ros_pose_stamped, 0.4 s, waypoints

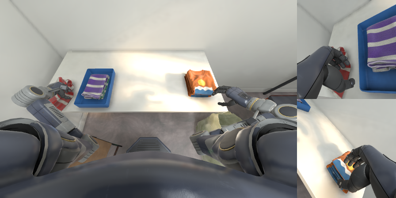R 359 -387 177, 32 19 -93, 81 46 37, 44, tips 15 17 125, 21 76 125, 4 76 126, -13 77 122, -28 79 109. L 417 505 130, 8 3 -100, -92 -38 -9, 37, tips 15 -21 125, 21 -72 125, 4 -73 126, -12 -74 122, -28 -75 109. Base. Head 0 62. Camera 97 0 667, 47 0 -88, 0 -100 0
right_pose: {position: {x: 0.3589, y: -0.3874, z: 0.1773}, orientation: {x: 0.492, y: 0.850, z: 0.164, w: 0.095}}
right_gripper: {position: 0.0443}
right_thumb: {thumb_x: 0.0150, thumb_y: 0.0170, thumb_z: 0.1247}
right_index: {index_x: 0.0207, index_y: 0.0763, index_z: 0.1254}
right_middle: {middle_x: 0.0039, middle_y: 0.0763, middle_z: 0.1258}
right_ring: {ring_x: -0.0127, ring_y: 0.0769, ring_z: 0.1218}
right_little: {little_x: -0.0278, little_y: 0.0788, little_z: 0.1094}
left_pose: {position: {x: 0.4168, y: 0.5054, z: 0.1303}, orientation: {x: -0.831, y: 0.555, z: -0.025, w: 0.036}}
left_gripper: {position: 0.0366}
left_thumb: {thumb_x: 0.0151, thumb_y: -0.0209, thumb_z: 0.1245}
left_index: {index_x: 0.0210, index_y: -0.0723, index_z: 0.1250}
left_middle: {middle_x: 0.0040, middle_y: -0.0725, middle_z: 0.1256}
left_ring: {ring_x: -0.0124, ring_y: -0.0736, ring_z: 0.1218}
left_little: {little_x: -0.0279, little_y: -0.0752, little_z: 0.1092}
base: {forward: 0.0000, left: 0.0000, turn_left: 0.000}
head: {pan: -0.001, tilt: 1.081}

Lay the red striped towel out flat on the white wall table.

right_pose: {position: {x: 0.3589, y: -0.3873, z: 0.1773}, orientation: {x: 0.492, y: 0.850, z: 0.164, w: 0.094}}
right_gripper: {position: 0.0445}
right_middle: {middle_x: 0.0038, middle_y: 0.0759, middle_z: 0.1262}
left_pose: {position: {x: 0.3974, y: 0.5897, z: 0.1078}, orientation: {x: -0.902, y: 0.431, z: -0.013, w: 0.028}}
left_gripper: {position: 0.0368}
left_thumb: {thumb_x: 0.0151, thumb_y: -0.0215, thumb_z: 0.1244}
left_index: {index_x: 0.0209, index_y: -0.0725, index_z: 0.1251}
left_ring: {ring_x: -0.0124, ring_y: -0.0735, ring_z: 0.1218}
left_little: {little_x: -0.0278, little_y: -0.0750, little_z: 0.1092}
